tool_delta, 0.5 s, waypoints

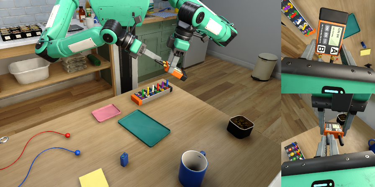R 70 290 716, 87 50 -2, 12 -23 -97, 8. L 121 317 699, -27 96 -1, -2 -1 -100, 59. Camera 1372, 0 54 84, 100 -1 0

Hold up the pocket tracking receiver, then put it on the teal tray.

R499499501500500623492 L500500499500500500490
